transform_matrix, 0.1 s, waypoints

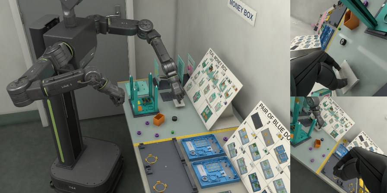R 430 -328 256, 0 0 -100, 88 48 0, 0, tips 11 34 104, 16 42 105, 5 37 57, -8 35 50, -18 34 46. L 635 72 36, 27 14 -95, -45 89 0, 15, tips 12 -18 104, 13 -54 106, 6 -37 54, -8 -34 48, -18 -33 44. Base. Camera 893 -1364 1092, -25 78 -58, 96 29 -2
right matrix: -0.480 0.877 0.001 0.430 0.877 0.480 0.003 -0.328 0.002 0.002 -1.000 0.256; gripper: 0.000; thumb: 0.011 0.034 0.104; index: 0.016 0.042 0.105; middle: 0.005 0.037 0.057; ring: -0.008 0.035 0.050; little: -0.018 0.034 0.046
left matrix: -0.851 -0.447 0.275 0.635 -0.426 0.894 0.136 0.072 -0.307 -0.001 -0.952 0.036; gripper: 0.015; thumb: 0.012 -0.018 0.104; index: 0.013 -0.054 0.106; middle: 0.006 -0.037 0.054; ring: -0.008 -0.034 0.048; little: -0.018 -0.033 0.044
base: 0.000 0.000 0.000

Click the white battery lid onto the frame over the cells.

right matrix: -0.477 0.879 0.009 0.430 0.879 0.477 0.003 -0.328 -0.001 0.009 -1.000 0.257; gripper: 0.001; thumb: 0.012 0.037 0.103; index: 0.015 0.039 0.104
left matrix: -0.857 -0.435 0.278 0.633 -0.414 0.900 0.134 0.072 -0.308 0.000 -0.951 0.071; gripper: 0.000; thumb: 0.013 -0.027 0.103; index: 0.014 -0.046 0.104; little: -0.018 -0.034 0.044
base: 0.000 0.000 -0.001
